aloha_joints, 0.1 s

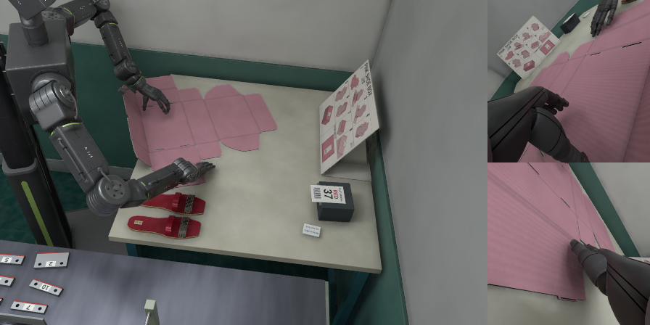R joints 29 56 -58 96 70 -32 -37, 487 -231 784, 21 -6 -98, 49 87 5, 25, tips 46 87 62, 21 121 81, 3 129 85, -15 122 82, -34 103 71. L joints 76 62 -124 127 0 -39 82, 394 168 834, 9 -6 -99, -85 51 -11, 81, tips 13 11 103, 17 -88 105, 3 -90 105, -11 -90 102, -24 -88 86. Torso joints 758. Base. Camera 248 -1333 2045, 24 66 -71, 95 -29 6
[1.324, 1.085, -2.164, 2.222, 0.008, -0.688, 1.437, 1.00, 0.013, 0.011, 0.103, 0.017, -0.088, 0.105, 0.003, -0.090, 0.105, -0.011, -0.090, 0.102, -0.024, -0.088, 0.086, 0.513, 0.984, -1.020, 1.681, 1.214, -0.550, -0.639, 0.31, 0.046, 0.087, 0.062, 0.021, 0.121, 0.081, 0.003, 0.129, 0.085, -0.015, 0.122, 0.082, -0.034, 0.103, 0.071, 0.758, 0.000, 0.000, 0.000]

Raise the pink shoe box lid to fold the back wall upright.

[1.324, 1.086, -2.164, 2.222, 0.008, -0.688, 1.437, 1.00, 0.012, 0.012, 0.103, 0.017, -0.089, 0.104, 0.003, -0.089, 0.105, -0.011, -0.090, 0.102, -0.024, -0.088, 0.086, 0.387, 1.044, -0.972, 1.832, 0.952, -0.526, -0.349, 0.30, 0.047, 0.087, 0.063, 0.022, 0.120, 0.082, 0.004, 0.128, 0.086, -0.015, 0.122, 0.082, -0.034, 0.103, 0.071, 0.758, 0.000, 0.000, 0.000]
